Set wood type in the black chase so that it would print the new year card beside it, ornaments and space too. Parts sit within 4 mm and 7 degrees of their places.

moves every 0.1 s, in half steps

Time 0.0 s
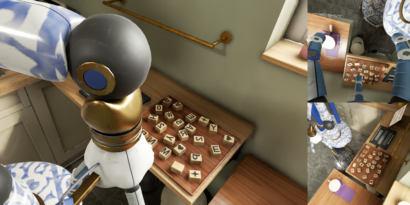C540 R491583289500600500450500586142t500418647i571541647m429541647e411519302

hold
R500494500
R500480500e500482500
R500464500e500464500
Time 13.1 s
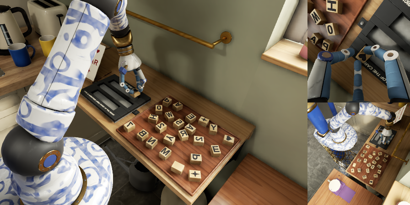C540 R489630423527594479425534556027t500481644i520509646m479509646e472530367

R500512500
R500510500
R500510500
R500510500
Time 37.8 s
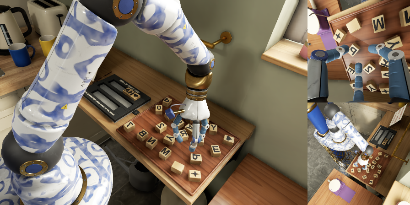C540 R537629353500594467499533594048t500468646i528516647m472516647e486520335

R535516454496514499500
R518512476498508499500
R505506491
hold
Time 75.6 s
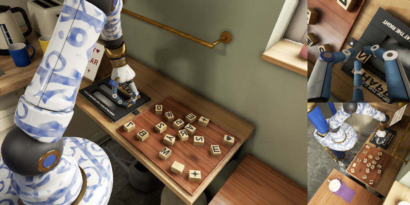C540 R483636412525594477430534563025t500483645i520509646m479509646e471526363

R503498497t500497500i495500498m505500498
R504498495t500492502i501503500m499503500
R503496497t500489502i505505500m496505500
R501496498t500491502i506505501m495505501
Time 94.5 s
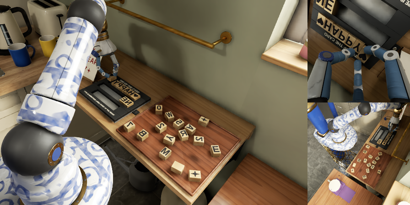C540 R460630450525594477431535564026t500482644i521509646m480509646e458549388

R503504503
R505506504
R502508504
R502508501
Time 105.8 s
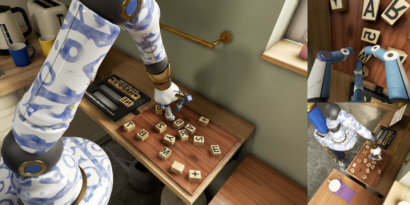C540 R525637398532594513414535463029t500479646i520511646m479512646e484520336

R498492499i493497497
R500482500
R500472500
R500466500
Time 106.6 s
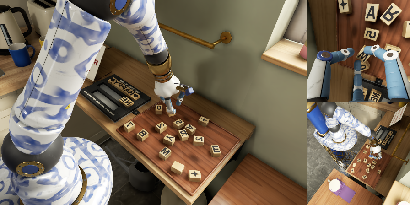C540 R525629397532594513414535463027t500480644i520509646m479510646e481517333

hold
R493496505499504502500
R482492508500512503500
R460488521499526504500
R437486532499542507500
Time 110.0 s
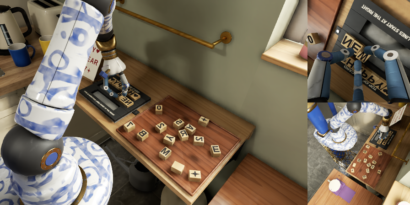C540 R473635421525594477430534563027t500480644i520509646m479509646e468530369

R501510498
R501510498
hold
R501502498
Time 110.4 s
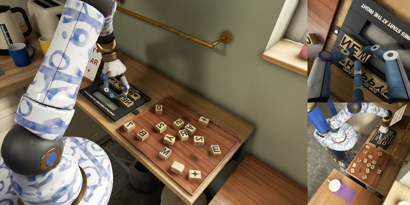C540 R473637421525594477430534563027t500480644i520509646m479509646e468531370

hold
hold
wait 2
R501500498
R503498497t500497501i497501499m503501499
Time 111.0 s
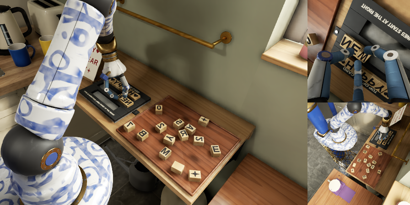C540 R473637421525594477430534563027t500480644i520509646m479510646e469530370

R503496497t500493502i502504500m498503500
R504494498t500491502i505505501m495504501
R500490500i506504501m495504501
R500484500i503502501m497502501
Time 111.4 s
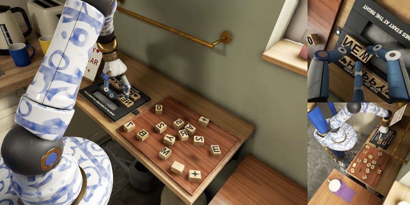C540 R474635421525594477430534563040t500472646i524514647m476513647e469530369

R500476500t500496500i504502500m497503500
R504470495500502500500
R514470478500508500500
R527472457502516501500
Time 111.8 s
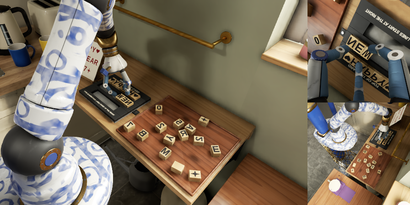C540 R475630419525594477431534564047t500468646i527516647m473516647e468527366

R545480430503528503500m499500500
R559490408504538501500
R568496395503542503500
R569498391503544503500
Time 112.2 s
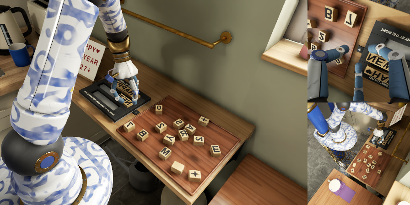C540 R486627401518595475448530580048t500468646i528516647m472516647e470519352

R571500389502546504500
R569500391500546503500
R569498391499544502500
R570498393497544500500
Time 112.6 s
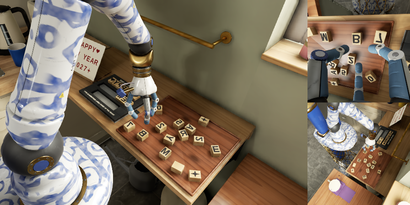C540 R500627378507596473476528593048t500468646i528516647m472516647e470514340

R570500393497544500500
R570500393494544500500
R570504393494544500500
R568508395493544499500
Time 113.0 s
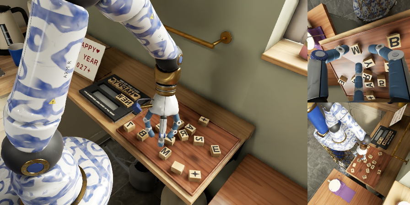C540 R514628355497595470507530595048t500468646i528516647m472516647e473513332

R562514408493538499500
R552518423493532499500
R535516448496520499500
R518512473496510499500
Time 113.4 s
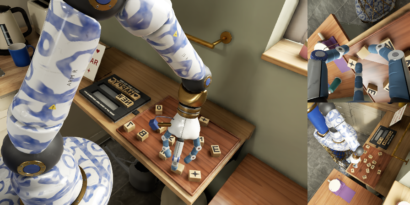C540 R524631339489594468528533590048t500468646i528516647m472516647e480515329

R506506490498504499500
hold
hold
hold
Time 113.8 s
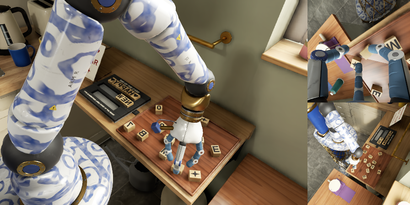C540 R525632337489594468530534589048t500468646i528516647m472516647e481516329

R499508502
R499516502500498500500
R499520502e514510499
R497522500
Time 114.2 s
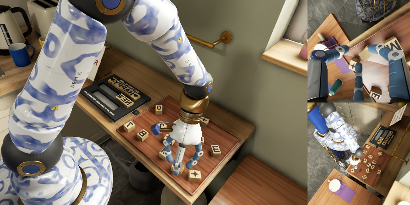C540 R525634338489594468529534589048t500468646i528516647m472516647e483517330

R498516499
R500508500t500502500i497499500m503498500
R502502501t500508500i493496500m508496500
R502500501t500511500i490494500m510494500
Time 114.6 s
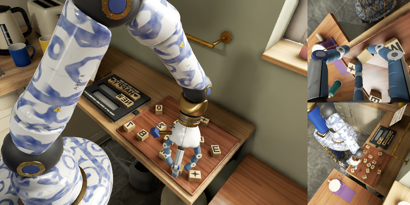C540 R525637338489594468529534589042t500471646i525515647m475514647e484518330

Rt500502500i496498499m504498499
R500500503t500505498i492496497m508495497
R500500503t500505498i492496497m508496497
hold
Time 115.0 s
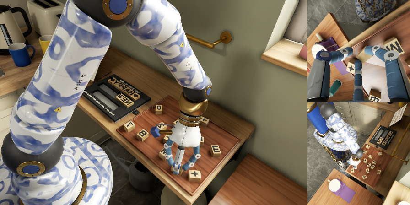C540 R525637338489594468529534589029t500479645i521510646m479510646e484518330

R502496501
R500492500
R500482500
R500472500
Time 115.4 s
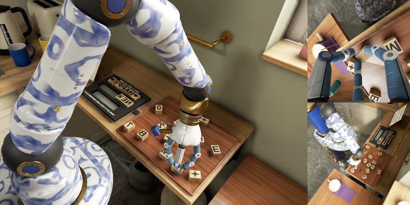C540 R525635338489594468529534589026t500482644i521509646m480509646e483517330

R500466500
R500468500
R500480500
hold
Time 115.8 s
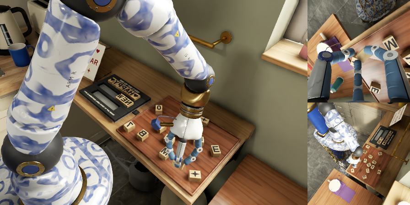C540 R525629338489594468530534589026t500482644i521509646m480509646e480515328

hold
hold
R496496507500496500500
R489490519500492500500
R472486542503482500500
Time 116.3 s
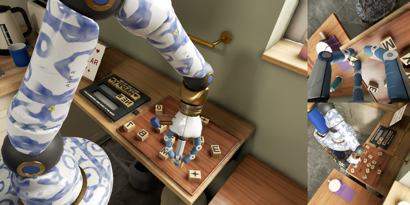C540 R524628340490594468527534590026t500482644i521509646m480509646e479515329

R455484564504472501500
R439486585504464501500
R433490598507458501500
R427496604507456501500
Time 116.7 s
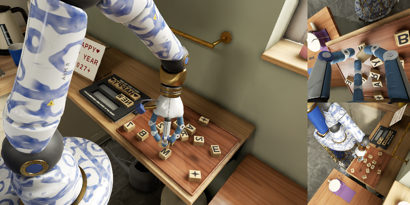C540 R513626357498595469504531595026t500482644i521509646m480509646e472512332

R426498605506454500500
R428500607503454500500
R428500607503456500500
R429500608503456500500
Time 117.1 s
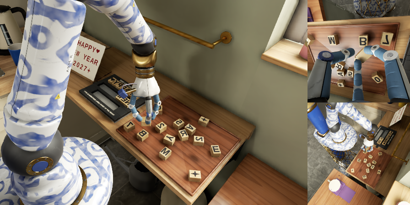C540 R498625379508596472473529592026t500482644i521509646m480509646e469513339

R428500607503456500500
R428500607500454500500
R428502607498454499500
R426506608497454497500e503538572
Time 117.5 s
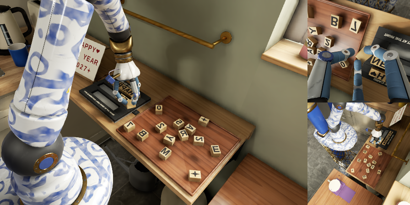C540 R484625402518595476445530578026t500482644i521509646m480509646e468518352

R429510605497456497500
R438514595497462497500
R446516580497468497500
R464516553498478499500
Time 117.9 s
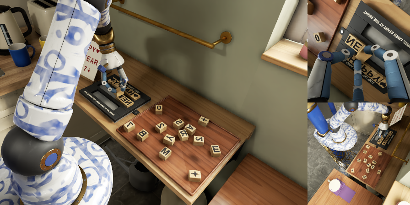C540 R471628422526594478426534559026t500482644i521509646m480509646e467527367

R482512527501488498500
R495506509
hold
R502500501500500500500
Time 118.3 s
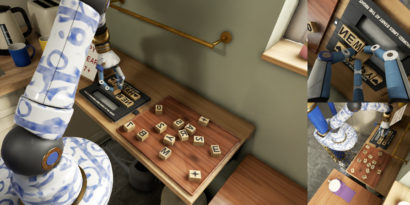C540 R468630426528594480424534555026t500482644i521509646m480509646e466530370

hold
hold
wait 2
R502502501
R502506501500502500500
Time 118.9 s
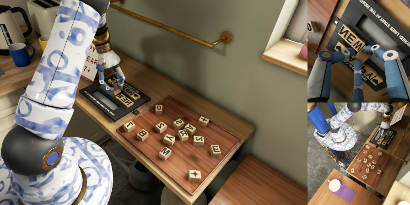C540 R468630426528594480424534555026t500482644i521509646m480509646e466530370

R500510500
R500510500
R500510500
R500510500
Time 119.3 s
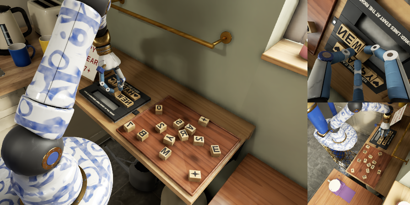C540 R468632426528594480424535555026t500482644i521509646m480509646e466531371

R500510500
R500510500
R500508500
R500508497
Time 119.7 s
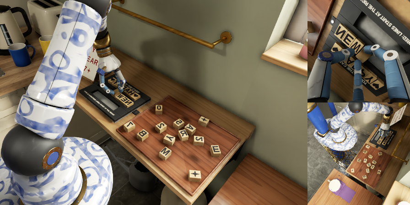C540 R468634426528594480424534555026t500482644i521509646m480509646e466532372

R500510497
R503510497
R501510498
R501508498
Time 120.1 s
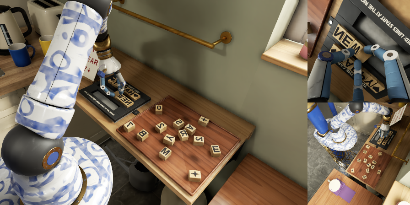C540 R469637426528594480424534555026t500482644i521509646m480509646e466532373

hold
hold
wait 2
R501498498m507499497
R504498498t500497501i495501498m504501498
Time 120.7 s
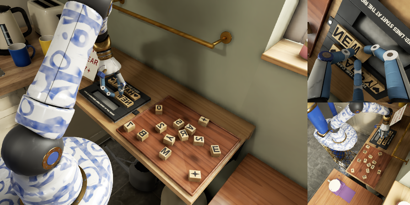C540 R469637426528594480424534555026t500482644i521509646m480509646e466533373

R504496498t500493502i500504500m499503500
R503494497t500490502i504505500m495505500
R500490500t500492501i505505500m495505500
R500484500t500497500i503502500m497502500
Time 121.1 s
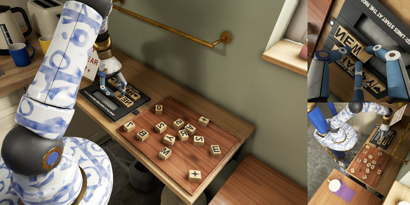C540 R469636426528594480424534555039t500472646i524514646m476513646e467532372

R500476500t500496500i504503500m496503500
R504470495502502501500i503502500
R516470482502512501500
R532472464503524503500
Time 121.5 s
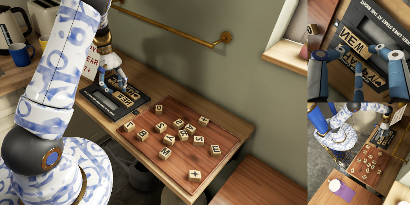C540 R470630424527594480426534558047t500469646i527516646m473516646e467529369

R551480439506540502500
R567490420507552504500
R576496410506558505500
R580498408503562505500
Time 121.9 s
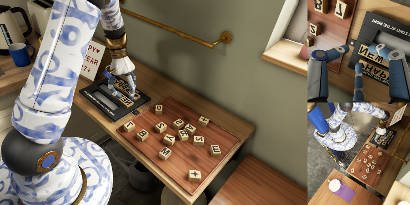C540 R481628411518596478445529578048t500468646i528516646m473516646e470521356

R580498408502562504500
R579500410499562504500
R579500410497562503500
R579500413496562502500
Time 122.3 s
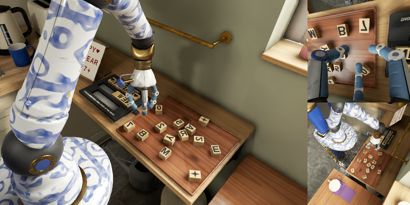C540 R499628390502597474489526596048t500468646i528516646m472516646e474518346

R578504411493562502500
R576508413490560502500
R570514423489554501500e543516482
R558518437490544499500
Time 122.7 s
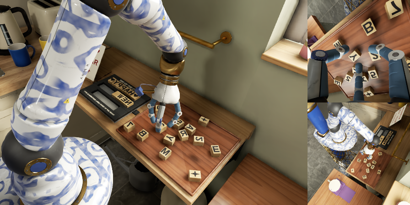C540 R514629372489595471529531590048t500468646i528516646m472516646e481519340

R540516458493530499500
R520512477496516499500
R507506492
hold
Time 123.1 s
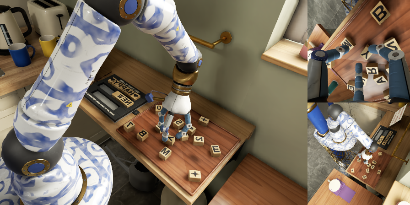C540 R519632365485594469542534584048t500468646i528516646m472516646e485521340

R500500500500500500500
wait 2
R500506500
R499514502
R497522500
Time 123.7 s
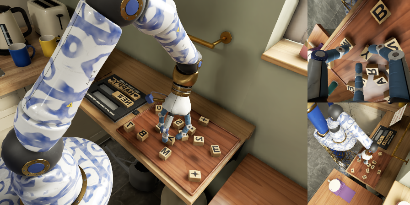C540 R519633366485594469542534584048t500468646i528516646m472516646e486522340

R498522499
R500516500
Rt500502500i498499500m502499500
R502502501t500508500i493496500m507496500
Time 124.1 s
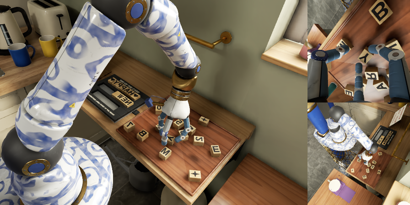C540 R519637366485594469542534584047t500469646i527516646m473516646e487523341

R502500501t500511500i490494500m510494500
R502500501t500502499i498498499m502498499
Rt500505498i493496497m507496497
R500500503t500506498i492496497m507496497
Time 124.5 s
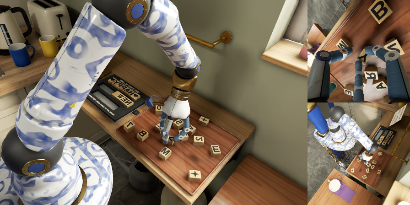C540 R519637366485594469542534584032t500476646i521512646m479512645e488523341

Rt500506499i493496498
R502496501
R500492500
R500482500
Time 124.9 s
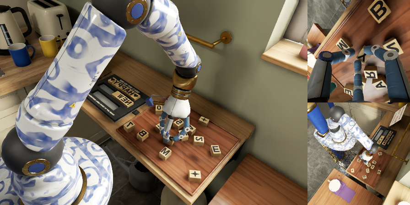C540 R519636366485594469542534584026t500482645i521509646m479509646e487523341

R500472500i493499498
R500466500
R500468500
R500480500
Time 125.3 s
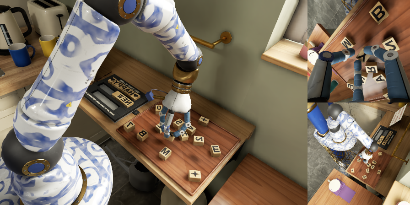C540 R519631366485594470542534584026t500482645i521509646m479509646e484521340

hold
hold
hold
R500498500
R495496506500498500500
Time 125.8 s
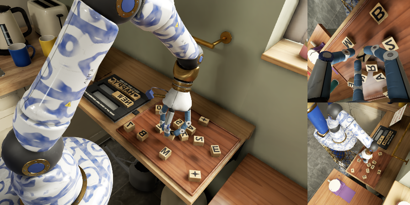C540 R519629366485594469542534584026t500482645i521509646m479509646e484520339

R487492515501492498500
R468488533503480500500
R448484553506468500500
R431486573507456501500
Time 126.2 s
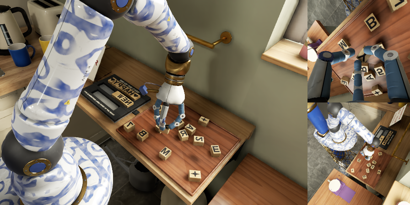C540 R514627373489595470530532590026t500482645i521509646m479509646e480519341

R422490583508450499500
R418494588506448500500
R418498588504448498500
R419500589504448498500
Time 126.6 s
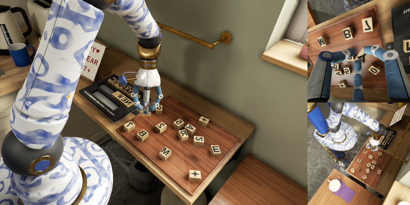C540 R499625389499596471501529596026t500482645i521509646m479509646e474518347

R418500590503446500500
R418500590500446500500
R420500592498448499500
R418504593497448497500
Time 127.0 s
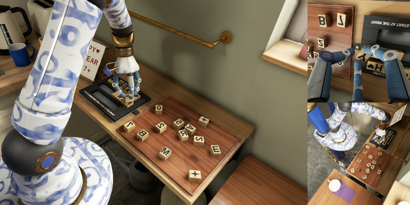C540 R481625410512596474460529587026t500482645i521509646m479509646e470522358

R419510589497448497500
R427516580495454496500e480544565
R441518568495462496500
R460516545497474497500
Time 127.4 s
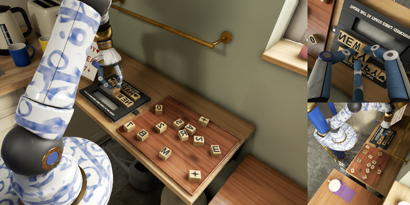C540 R466628428523594475435534568026t500482645i521509646m479509646e465532372

R479512524500486500500
R492506509
hold
R500500500500500500500
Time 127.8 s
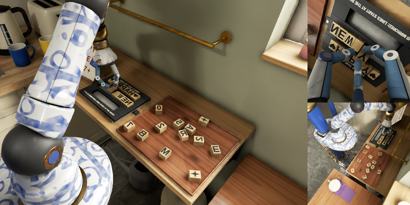C540 R463630431525594477431534564026t500482645i521509646m479509646e464534375

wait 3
R501500498
R501502498
R501506498
R501508498
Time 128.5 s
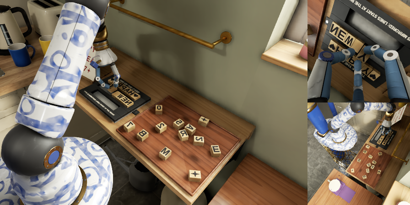C540 R463631431525594477431534564026t500482645i521509646m479509646e464534375

R500510500
R500510500
R498510499
R498510499
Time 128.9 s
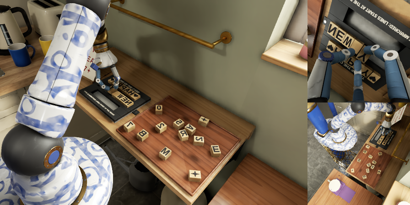C540 R463633431525594476431534564026t500482645i521509646m479509646e464535376

R500508500
R500508500
R501510498
R503510497
